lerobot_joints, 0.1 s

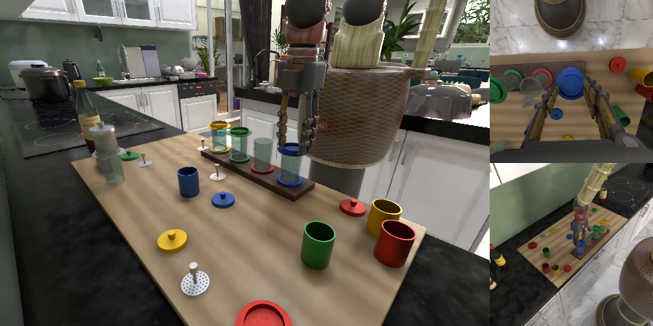R joints -12 16 40 100 0 24 10, 501 106 143, 0 0 -100, -3 100 0, 54. Torso joints 415. Camera 952 423 341, -61 -66 -43, -74 67 1
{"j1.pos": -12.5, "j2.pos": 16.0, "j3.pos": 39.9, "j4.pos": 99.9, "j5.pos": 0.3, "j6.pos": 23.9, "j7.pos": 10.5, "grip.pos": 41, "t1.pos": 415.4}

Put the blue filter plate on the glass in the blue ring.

{"j1.pos": -12.5, "j2.pos": 16.2, "j3.pos": 39.9, "j4.pos": 99.7, "j5.pos": 0.2, "j6.pos": 24.0, "j7.pos": 10.6, "grip.pos": 49, "t1.pos": 415.4}
